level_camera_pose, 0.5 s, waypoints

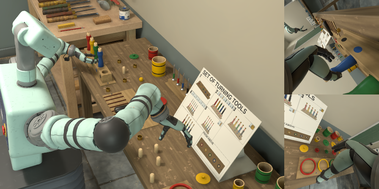R 112 880 957, 0 100 0, 97 0 -26, 81, tips 13 -10 103, 18 89 104, 3 90 105. L -261 1029 1786, 88 27 39, -40 -2 91, 42, tips 12 -12 104, 20 -67 106, 6 -66 105. Base. Camera 1146, 0 58 81, 100 0 0
R528720489500600500597500474081t500500500i500500500m500500500 L435757697588527539460498591042t500500500i500500500m500500500 B500500500

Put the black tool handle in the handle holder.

L440755682577554534461499592043 B500499500
